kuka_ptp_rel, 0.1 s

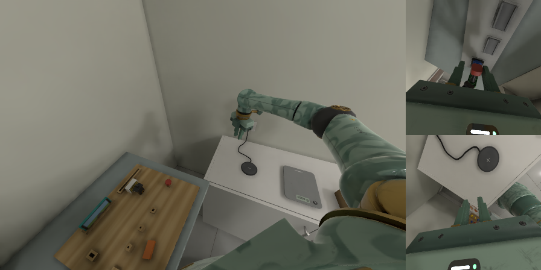R joints 74 55 -81 72 111 -97 132, 509 -422 1050, 1 0 -100, -100 -9 -1, 20. L joints 28 100 -77 98 91 -57 3, 176 636 965, -16 23 -96, -41 -90 -14, 40. Torso joints 483. Base. Camera 103 -35 1528, 68 -31 -67, -41 -91 0

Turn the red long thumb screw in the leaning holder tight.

R: PTP_REL {A1 0.03, A2 -0.03, A3 0.01, A4 -0.06, A5 0.03, A6 -0.04, A7 -0.02}
L: PTP_REL {A1 -1.32, A2 -1.23, A3 -0.13, A4 -0.16, A5 -1.89, A6 1.23, A7 1.56}
